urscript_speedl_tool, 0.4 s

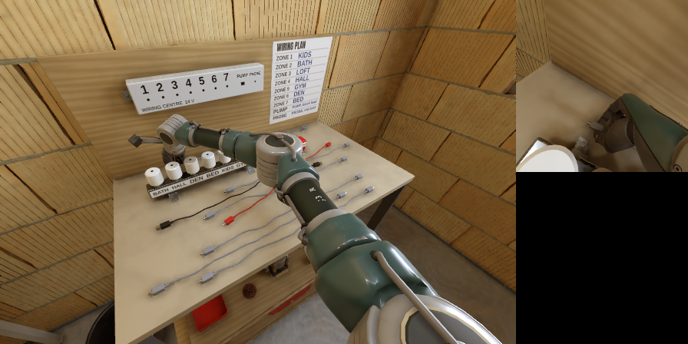R -316 478 535, -8 97 -22, -49 15 86, 1, tips 15 36 124, 16 60 125, 6 43 72, -10 40 64, -21 39 57. Base. Head -33 41. Camera 498, 0 66 76, 100 0 0

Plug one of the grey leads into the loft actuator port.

speedl(in_tool([0.010, -0.029, -0.174, -0.19, -0.17, -0.16]), a=5)
rq_move(255)
set_thumb([0.000, -0.024, 0.010])
set_index([-0.003, 0.023, 0.008])
set_middle([0.000, 0.001, -0.009])
set_ring([0.000, 0.000, -0.005])
set_little([0.001, 0.001, -0.006])
set_base([0.000, 0.000, 0.000])
set_head([0.00, 0.00])
